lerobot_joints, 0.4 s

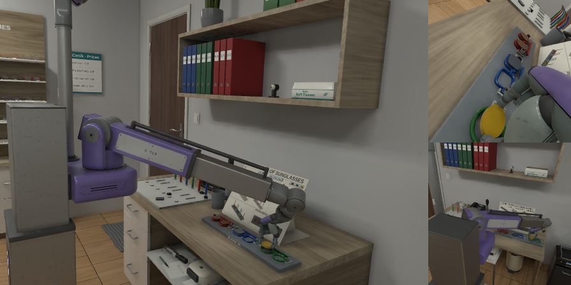R joints 43 74 255 27 -99 -133, 557 -369 53, 0 -1 -100, 2 100 -1, 21, tips 15 19 122, 15 76 123, 7 32 69, -8 29 64, -17 31 56. Torso joints 706. Base. Camera -307 -1211 618, 57 81 -15, 82 -57 4
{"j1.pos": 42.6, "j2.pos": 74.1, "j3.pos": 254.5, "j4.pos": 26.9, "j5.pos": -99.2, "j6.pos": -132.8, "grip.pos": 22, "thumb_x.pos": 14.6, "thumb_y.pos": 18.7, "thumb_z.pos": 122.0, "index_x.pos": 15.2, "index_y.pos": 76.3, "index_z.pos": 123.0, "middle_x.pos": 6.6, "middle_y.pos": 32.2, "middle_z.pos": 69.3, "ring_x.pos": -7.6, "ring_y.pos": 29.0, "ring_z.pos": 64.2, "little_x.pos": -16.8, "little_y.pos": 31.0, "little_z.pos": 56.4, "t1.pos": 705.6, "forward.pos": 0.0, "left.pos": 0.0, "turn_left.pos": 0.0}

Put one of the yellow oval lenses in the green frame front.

{"j1.pos": 42.7, "j2.pos": 73.3, "j3.pos": 257.7, "j4.pos": 27.1, "j5.pos": -98.4, "j6.pos": -132.8, "grip.pos": 6, "thumb_x.pos": 16.1, "thumb_y.pos": 28.7, "thumb_z.pos": 120.5, "index_x.pos": 16.1, "index_y.pos": 65.9, "index_z.pos": 122.2, "middle_x.pos": 6.6, "middle_y.pos": 32.3, "middle_z.pos": 69.3, "ring_x.pos": -7.8, "ring_y.pos": 29.3, "ring_z.pos": 63.0, "little_x.pos": -16.5, "little_y.pos": 31.0, "little_z.pos": 57.8, "t1.pos": 705.6, "forward.pos": 0.0, "left.pos": -0.2, "turn_left.pos": 0.0}
